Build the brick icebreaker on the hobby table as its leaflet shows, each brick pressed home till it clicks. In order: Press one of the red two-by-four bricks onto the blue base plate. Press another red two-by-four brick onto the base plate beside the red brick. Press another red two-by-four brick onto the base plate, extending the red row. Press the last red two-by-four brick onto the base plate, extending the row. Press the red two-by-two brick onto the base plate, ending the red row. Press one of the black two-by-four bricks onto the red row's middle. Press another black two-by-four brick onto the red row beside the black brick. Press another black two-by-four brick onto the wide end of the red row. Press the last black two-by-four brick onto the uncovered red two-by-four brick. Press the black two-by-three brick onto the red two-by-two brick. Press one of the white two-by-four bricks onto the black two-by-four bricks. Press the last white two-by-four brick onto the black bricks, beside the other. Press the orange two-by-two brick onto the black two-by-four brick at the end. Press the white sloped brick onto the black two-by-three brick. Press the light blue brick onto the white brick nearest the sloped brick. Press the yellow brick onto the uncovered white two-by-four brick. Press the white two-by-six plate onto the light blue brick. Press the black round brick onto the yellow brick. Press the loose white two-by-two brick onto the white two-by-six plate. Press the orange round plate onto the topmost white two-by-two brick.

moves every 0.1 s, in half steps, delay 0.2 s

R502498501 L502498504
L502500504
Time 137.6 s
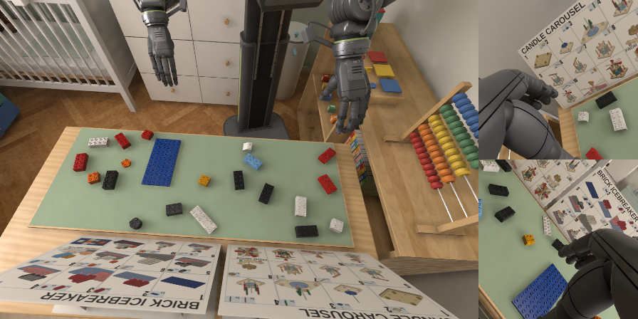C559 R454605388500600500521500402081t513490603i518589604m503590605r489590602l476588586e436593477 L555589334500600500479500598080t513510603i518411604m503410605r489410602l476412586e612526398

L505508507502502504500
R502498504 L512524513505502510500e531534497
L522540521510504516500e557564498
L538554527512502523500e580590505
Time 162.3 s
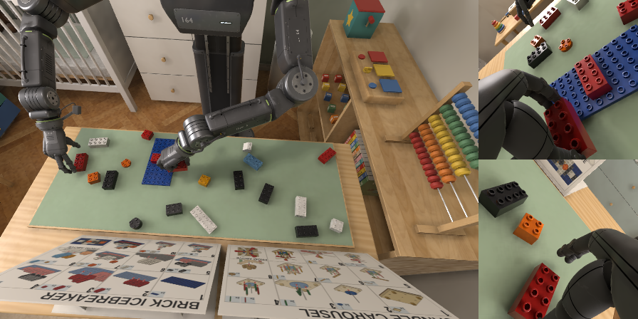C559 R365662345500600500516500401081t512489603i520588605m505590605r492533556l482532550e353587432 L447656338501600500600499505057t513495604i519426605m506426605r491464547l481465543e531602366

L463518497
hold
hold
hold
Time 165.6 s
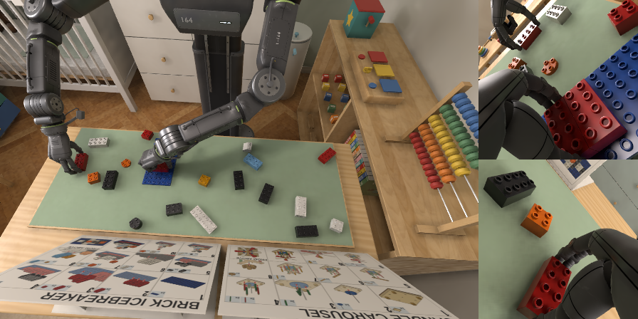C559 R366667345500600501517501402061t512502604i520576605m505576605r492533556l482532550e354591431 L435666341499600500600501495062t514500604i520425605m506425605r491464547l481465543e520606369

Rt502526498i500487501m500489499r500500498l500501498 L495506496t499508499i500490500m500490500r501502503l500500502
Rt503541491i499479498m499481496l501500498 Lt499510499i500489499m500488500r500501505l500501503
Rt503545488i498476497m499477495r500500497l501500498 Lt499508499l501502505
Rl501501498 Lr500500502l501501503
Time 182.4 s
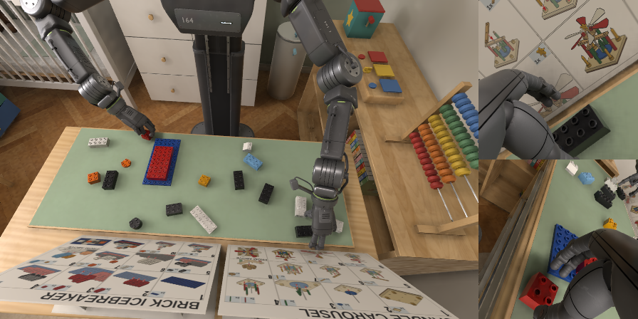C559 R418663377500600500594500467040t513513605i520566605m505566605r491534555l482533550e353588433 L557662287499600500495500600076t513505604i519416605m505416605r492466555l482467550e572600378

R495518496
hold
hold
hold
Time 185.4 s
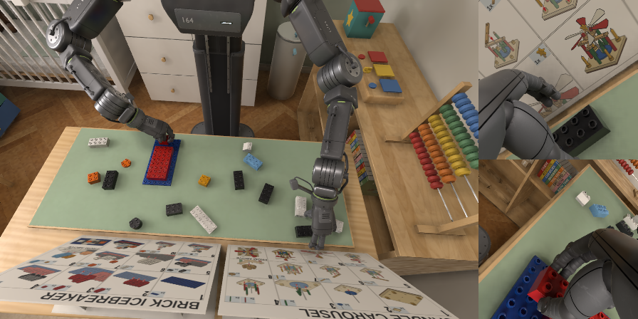C559 R437662366500600501600500498026t513521604i519559605m505559605r492535547l482534543e366607418 L557662287499600500495500600076t513505604i519416605m505416605r492466555l482467550e572600378

R495510493
R501508496
R504506495
R504506495
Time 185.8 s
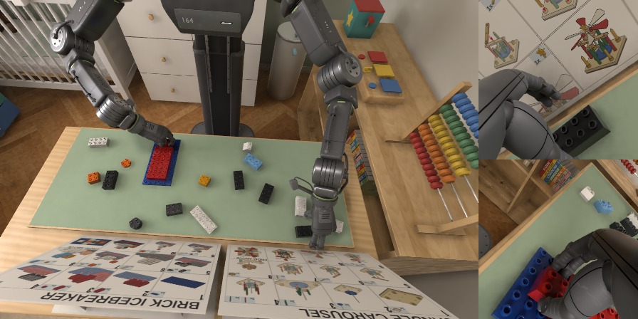C559 R436665365501600501600499498026t513521604i520559605m505559605r492535547l482535543e367608418 L557662287499600500495500600076t513505604i519416605m505416605r492466555l482467550e572600378

R503506497
R498506499
R496508499
R494514500
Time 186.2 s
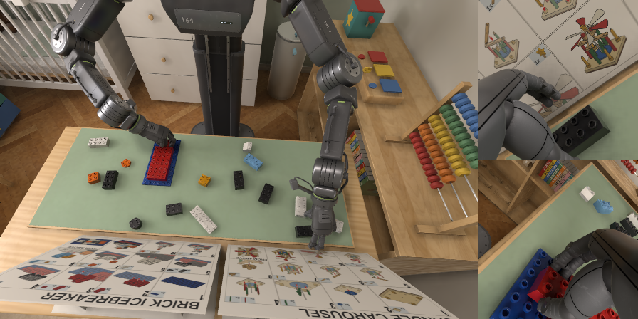C559 R437665365501600501600499498026t513520604i520559605m505558605r492535547l482535543e367608417 L557662287499600500495500600076t513505604i519416605m505416605r492466555l482467550e572600378

R494518500
R496522499
R496524499
R496522499
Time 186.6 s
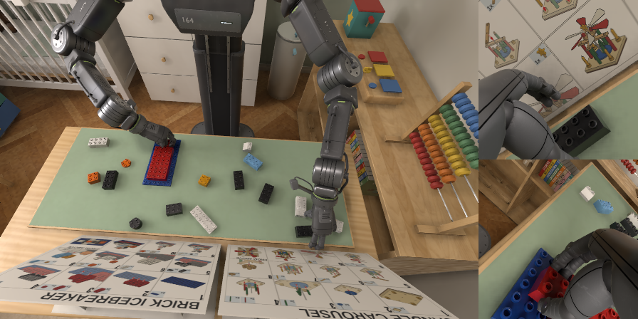C559 R437665365501600501600499498026t512520604i519559605m505559605r492535547l482535543e367609418 L557662287499600500495500600076t513505604i519416605m505416605r492466555l482467550e572600378

hold
hold
R496512499t502522493i499489497m500489496r500501500 Lt500496500i501504500m500504500
R496508499500500500500t501508498i500496499m500496499 Lt500490500i501510500m500510500
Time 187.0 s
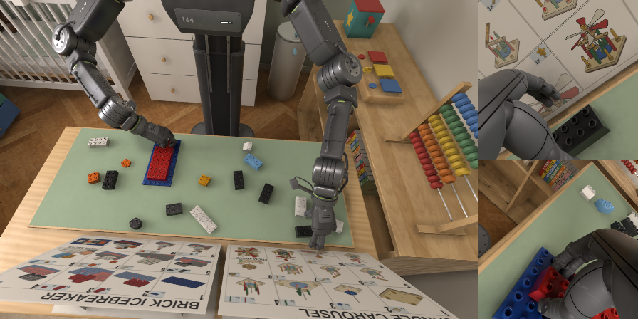C559 R437666365501600501600499498026t512520604i519558605m505558605r492535547l482535543e367609418 L557662287499600500495500600076t513505604i519416605m505416605r492466555l482467550e572600378

R496506499t500499500i500501500m500501500r500499500 Lt500487500i500513500m500513500
R496506499t500499500i500501500m500501500r500499500 L498504496t500488500i500512500m500512501
Rt500498500i500502500m500502500 L497512497t500488500i499506500m500506500
R496504499t500498500i500502500m500502500 L497520497t500498500i500502500m500501500
Rt500494500i500505500m500505500r500500501l500499501 L497528497501498498500t500493500i500504500m500503500
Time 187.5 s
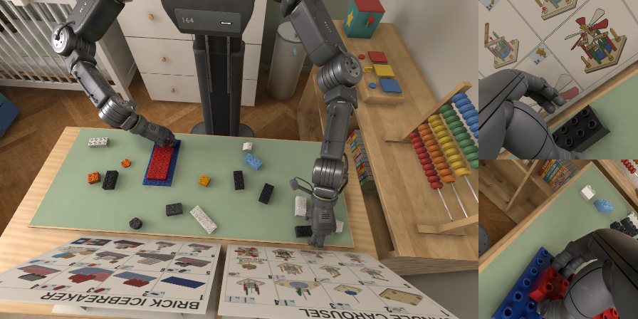C559 R437666365501600500600499498030t512518604i520560605m505560605r492535547l482535543e367609418 L557662287499600500495500600049t513492604i520430605m505430605r492466555l482467550e572600378

Rt500490500i500510500m500511500l500499503 L497528497t501481497i500511499m500510498r500500498l500500498
Rt500486500i500514500m500515500r500499505 L497524497t500497500i500502500m500502500r499500500l501500500
Rt500484500i500517500m500517500r500499503l501499505 Lt500506500i500497500m500498500r500500501l500500501
Rt500483500i500515500m500517500 Lt500511501i500494501
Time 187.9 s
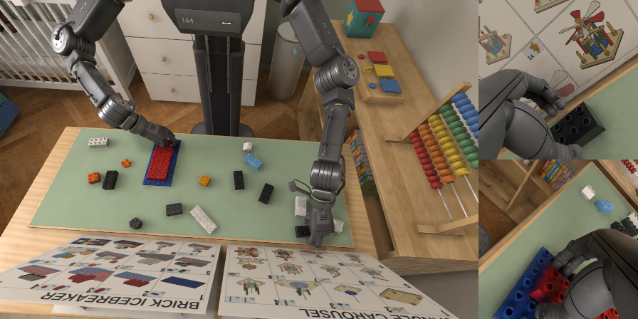C559 R437666365501600500600499498040t512513604i520566605m505566605r492535548l482534544e367609418 L557665287500600500494500600035t513483604i520435605m505434605r492466555l482467549e570601378

Rt501486499i500511500m500513500r499501503l500499503 L498506496m500498501
Ri500507499 Lt500502500i500499500
Rr500500503l500500501 Li500501500
Rr500500502
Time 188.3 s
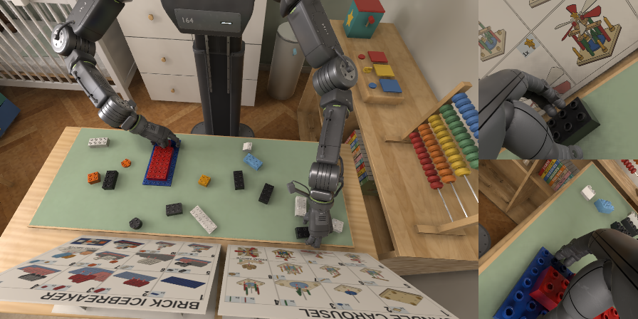C559 R437666365501600500600499498081t512493604i520586605m505586605r492534552l482533549e367609418 L557667287500600500494500600044t513489605i520432606m505433605r492466556l482467550e569602378

Lt500497500i500503500m500503500
Rr500500501 L498506499t500491500i500508500m500509500
Lt500488500i500512500m500512500
Lt500494500i500506500m500505500
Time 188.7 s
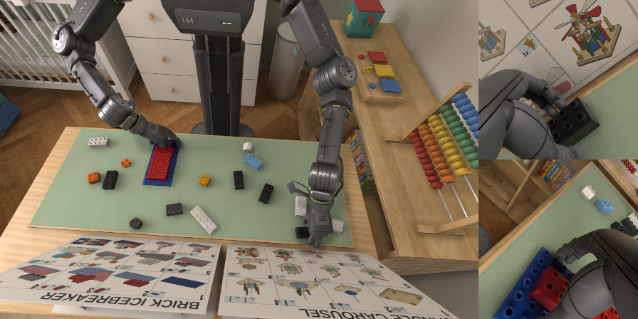C559 R437666365501600500600499498081t513490603i520589604m505589605r492534555l482533550e367609418 L557667287500600500494500600041t513488604i520434605m505434605r492466556l482467550e569602378

Lt500493498i500503499m500503498r500500499l500500499
Lt502480494i499508497m500508496r500500497l500500498
Lt503470489i498514496m500514494l501500498
L498504496t503471489i498515496l501500498
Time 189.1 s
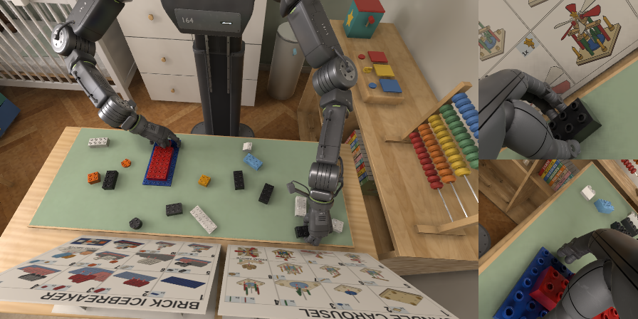C559 R437666365501600500600499498081t513489603i520589604m505589605r492534555l482533550e367609418 L557667287500600500494500600028t513481604i520440605m505441605r492466555l482467550e569602378

Lt503470488i498517495m499516494r500500498l501499498
Lr500500498
L497500497r500500498l500500498
R497498497 L487476502r500500498l500500498
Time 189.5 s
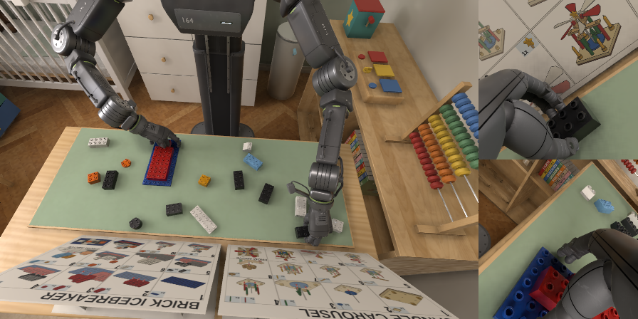C559 R437666365501600500600499498081t513489603i520589604m505589605r492534555l482533550e367609418 L557667287500600500494500600026t513479604i520441605m506441605r492466553l483467548e569602378

R497490495 L473452511
R493472484501502498500 L433446530500502500500r500500498l500500498
R487460463500506500500 L396456551
R477458425500514500500 L366476565500504500500
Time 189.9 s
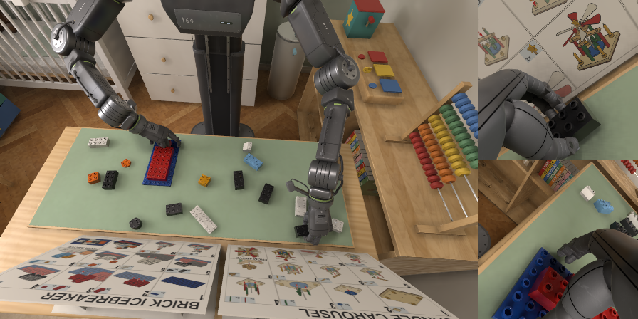C559 R437664365501600501600499498081t513489603i520589604m505589605r492534555l482533550e367608418 L554662288500600500494500600025t513479604i519441605m505441605r492466550l482466545e572600379

R465466389502524501500 L354490570r499499498l500499499e507518522
R459474363500534500500 L350500572502504501500
R455482355499540502500 L350504572502504501500
R457484359499540502500 L350504572503506500500
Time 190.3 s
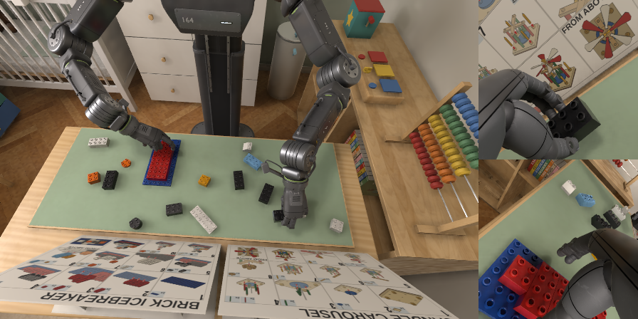C559 R434657355501600501600499490081t513489603i520589604m505589605r492534555l482533550e368607413 L535657298500600499495501600025t513479604i519441605m505441605r492466548l482466544e573603382

R459486369499538502500 L350502572
R467490391499528502500 L350502572502506501500
R475494418499518502500 L350500572e443532496
R485500450 L350500572502506501500e444502473
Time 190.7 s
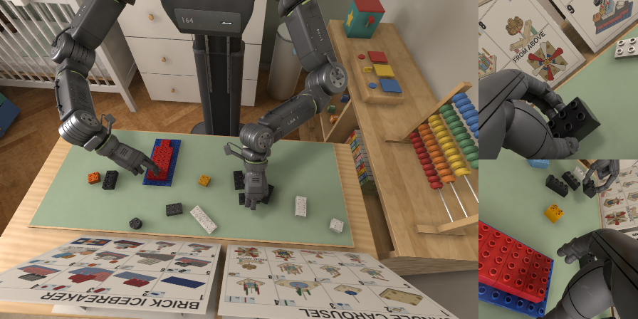C559 R426653328501600501594499465081t513489603i520589604m505589605r492534555l482533550e376607399 L506656313501600500498500600025t513479604i519441605m505441605r491465547l482466543e561611381

R491502477499504502500 L350500572e447444429
L353500572500506500500e435394397
L358502571501504498500e412376397
L362504569e387386420
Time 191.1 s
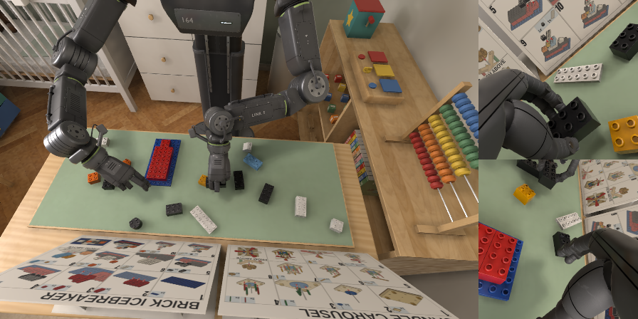C559 R424652320500600500592500460081t513489603i520589604m505589605r492534555l482533550e378606395 L479656326500600500501500600025t513479604i519441605m505441605r491465547l482466543e547605370

L361504568503502500500e368406448
L362504567503504500500e363430476
L368506563e371454498
L394512551e403484512
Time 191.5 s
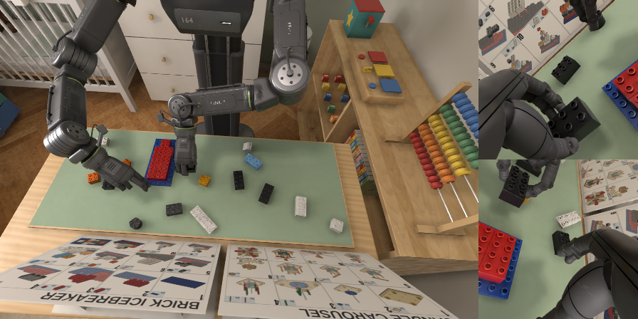C559 R424652320500600500592500460081t513489603i520589604m505589605r492534555l482533550e378606395 L458656337500600500503500600025t513479604i519441605m505441605r491465547l482466543e529592360

L423520535e436502517
L456518518e475508511
hold
hold
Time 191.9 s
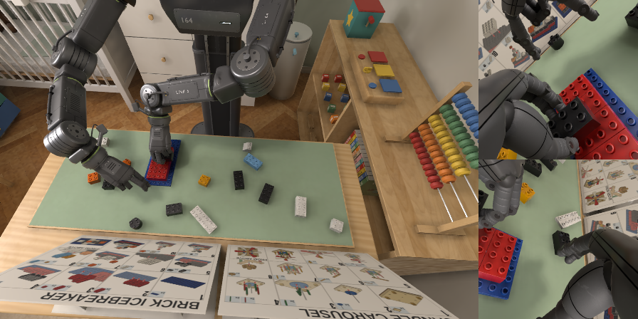C559 R424652320500600500592500460081t513489603i520589604m505589605r492534555l482533550e378606395 L438658348500600501504499600025t513479604i519441605m505441605r491465547l482466543e506588363

hold
hold
L496506499499506502500
L494508500500510503500e528508495
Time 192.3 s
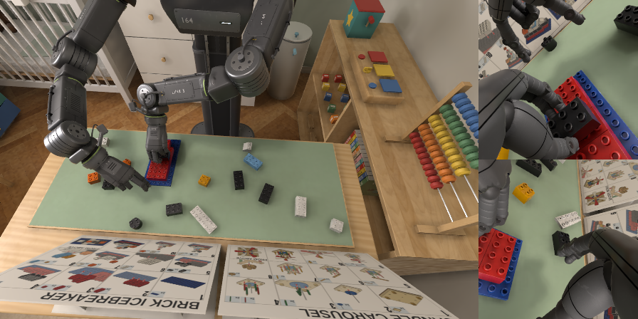C559 R424652320500600500592500460081t513489603i520589604m505589605r492534555l482533550e378606395 L437658349500600501504499600025t513479604i519441605m505441605r491465547l482466543e506588363

L496510502e528516498
L496512502e526520501
L497512500500502500500e523518501
L496510499e520516501
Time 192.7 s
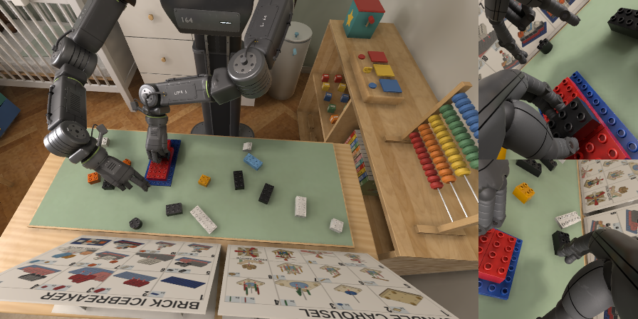C559 R424652320500600500592500460081t513489603i520589604m505589605r492534555l482533550e378606395 L436659349499600501509499600025t513479604i519441605m505441605r491465547l482466543e507590363

L494508498e518512500
L494506495e517510499
L495506493
L499506492
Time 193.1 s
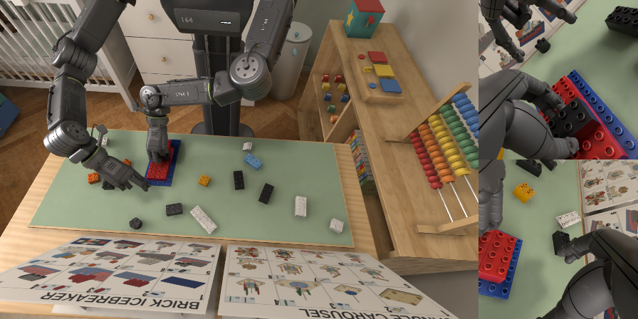C559 R424652320500600500592500460081t513489603i520589604m505589605r492534555l482533550e378606395 L436660349499600501509499600025t513479604i519441605m505441605r491465547l482466543e508593364

L502504494
L503504497
L499506502
L495506503
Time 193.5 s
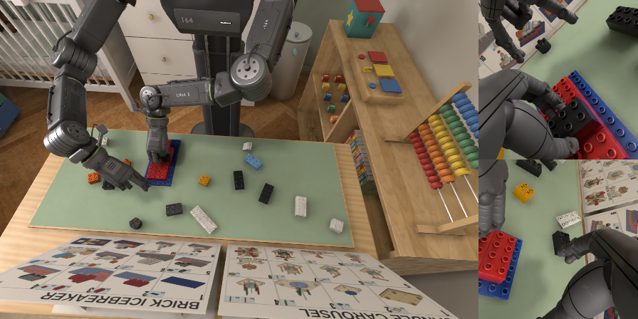C559 R424652320500600500592500460081t513489603i520589604m505589605r492534555l482533550e378606395 L437660349498600501509500600025t513479604i519441605m505441605r491465547l482466543e509594364

L494506500
L494508495
L495514493
L495520496t502470488m500515495r500499499l500499499e517518504
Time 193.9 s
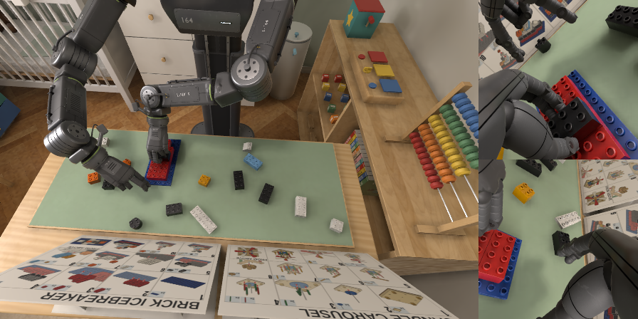C559 R424652320500600500592500460081t513489603i520589604m505589605r492534555l482533550e378606395 L436660349499600501509500600025t513479604i519441605m505441605r491465547l482466543e509594364

L497526497e519526508
L497532497e519528508
Le516520506
hold
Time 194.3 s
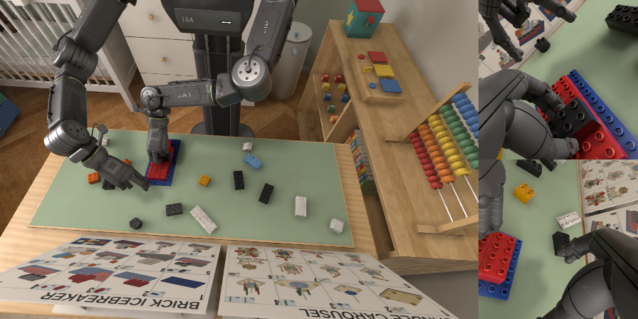C559 R424652321500600500592500460081t513489603i520589604m505589605r492534555l482533550e378606395 L436661349498600500509500600025t513480604i519441605m506442605r491464547l482465542e509597366

hold
hold
L495516496t502476492i499512497m499511496
L495508496500500500500t501492498i500504499m500504499e512490489
L495506496t500501500i500499500m500499500e510486488
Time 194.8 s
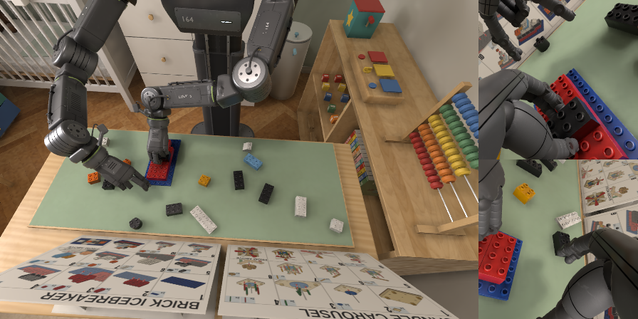C559 R424652321500600500592500460081t513489603i520589604m505589605r492534555l482533550e378606395 L436661349498600500509500600025t512480604i519441605m506442604r491464547l482465542e509598366

L494506498t500501500i500498500
L494500498t500501500i500498500m500498500
L498490496t500501500i500497500m500497500e516476485
L511474491t501506500i500494500m500494500r500501501l500501501e525458474
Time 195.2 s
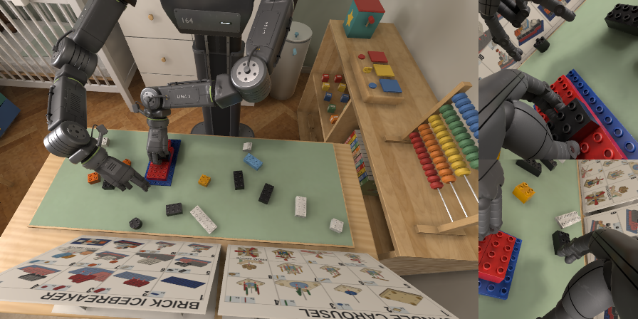C559 R424652320500600500592500460081t513489603i520589604m505589605r492534555l482533550e378606395 L436661349498600500509500600030t512483604i519440605m505441604r491464547l482465542e509596365

L530462481500502500500t501512500i500489501m500489501r500501503l501502502e544452467
L562466464501506498500t500515500i500485501m500485501r500501506l500501503e588468467
L593476446501510498500t500516500i500483500m500482500r500501505l501502504
L618490432501514498500t500516500i500483499m500482500l500501505
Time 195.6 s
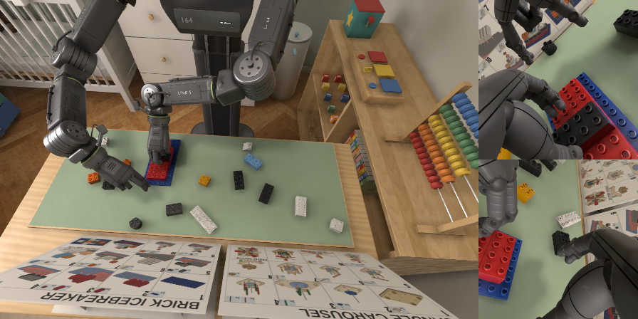C559 R424652320500600500592500460081t513489603i520589604m505589605r492534555l482533550e378606395 L441655346498600500510500599052t513493604i519428606m506429605r492466549l482466544e514590361

R503504497 L627498427500516500500t500513499m500487500r500500502
R526500501500506500500 L629500426498518499500i500494499r500500502e650460496
R557496504500512500500 L627502427500520497500l501500501e644454507
R597502509500528500500 L629502426500522497500r500500502e638454517
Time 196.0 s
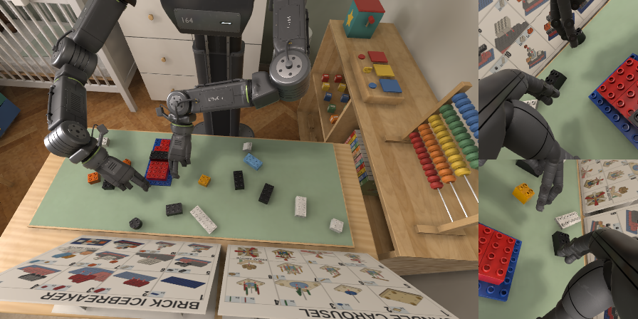C559 R425652320500600500592500460081t513489603i520589604m505589605r492534555l482533550e378606395 L460654336498600500518500598080t513509604i519412605m506412606r492466553l482467549e531587358

R627512514500540500500 L630502427501522498500e634454527
R649522516500554500500 L632502425501522498500e623456534
R656526517500564500500 L632502425500522500500e608458537
R659526517500570497500 L630502427498520499500e598454539
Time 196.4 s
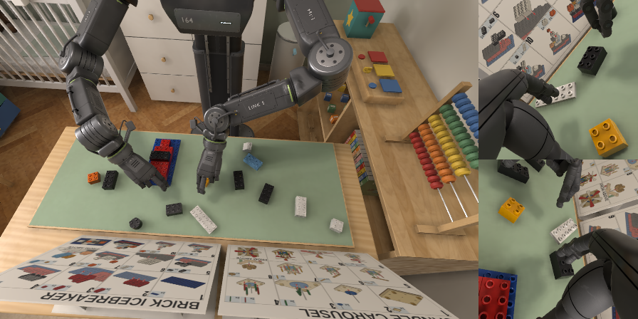C559 R442653322499600500583501444081t513489603i520589604m505589605r492534555l482533550e381609395 L483653323499600500531500595080t512511603i520411604m506411606r492466555l482467550e553580360

R657526516498574499500 L630502427498518499500
R658526518498574499500e651558495 L623500429501516498500
R656524517498572499500e659536488 L614500434501514498500
R650524518498564499500e662518488 L591500446500510500500e539474522
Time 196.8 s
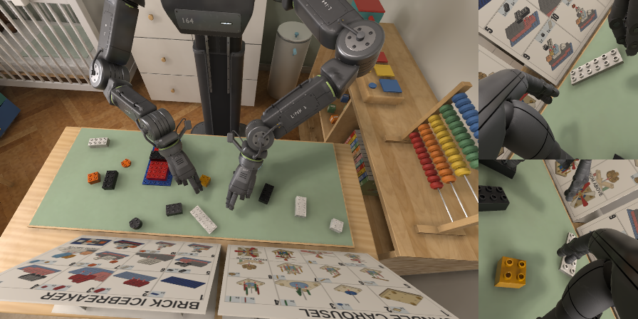C559 R474657326500600501549501413081t513489603i520589604m505589605r492534555l482533550e404622394 L509653309500600500544500590080t512511603i520411604m506411606r492466555l483467550e569571365

R640524517500552500500e661506493 L566502459498506499500e536492523
R615520513499538502500e634494490 L536504476
R583516510499524502500e598484486 L516504487
R546510505499512502500e557484488
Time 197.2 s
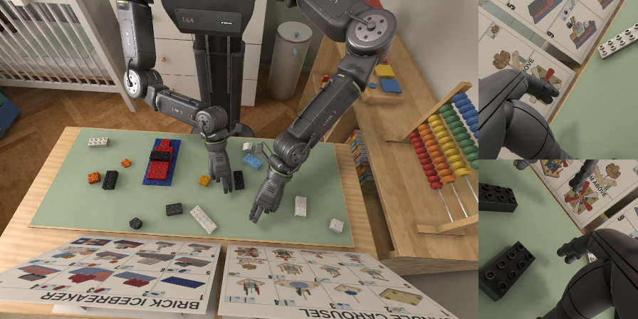C559 R496661329501600501519500402081t513489603i520589604m505589605r492534555l482533550e423624392 L521653302499600500548500588080t512511603i520411604m506411606r492466555l483467550e571568366

R517506501500506500500
hold
R498504499
hold
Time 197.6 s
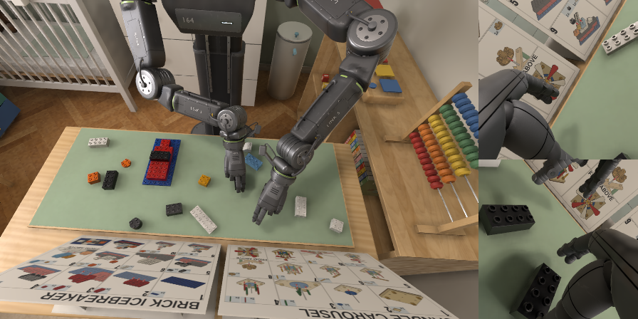C559 R505662330500600500511500401081t513489603i520589604m505589605r492534555l482533550e434622390 L523653302500600500548500588080t512511603i520411604m506411606r492466555l483467550e572568366

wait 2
R497524497t499505501i500492501m500495500e510494495
R497540497501498498500t499511501i500486501m500489500e506492490
R497538497t500512501i500486501m500488500e506490487
R498522496t500513500i500489500m500488500e508490488
